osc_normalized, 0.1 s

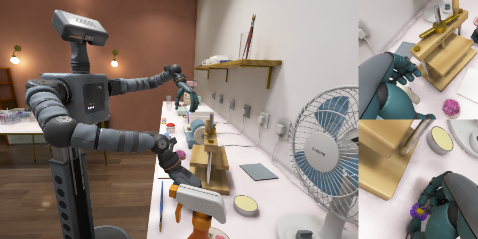R 589 -146 -2, -8 0 -100, 99 8 -8, 11, tips 17 27 107, 18 63 108, 6 43 74, -10 41 66, -22 39 60. L 474 191 244, -8 -31 -95, -97 25 0, 67, tips 15 -6 124, 21 -87 126, 4 -88 125, -12 -88 122, -27 -89 109. Camera 705 -624 412, -29 92 -26, 95 30 3

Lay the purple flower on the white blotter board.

[0.000, 0.000, 0.000, 0.000, 0.000, 0.000, 0.84, 0.000, 0.012, -0.001, 0.002, -0.008, -0.007, 0.000, 0.000, -0.013, 0.000, 0.000, -0.016, 0.000, 0.000, -0.013, 0.000, 0.000, 0.000, 0.000, 0.000, 0.000, -0.39, 0.000, 0.000, 0.000, 0.000, 0.000, 0.000, 0.000, 0.000, 0.000, 0.000, 0.000, 0.000, 0.000, 0.000, 0.000]
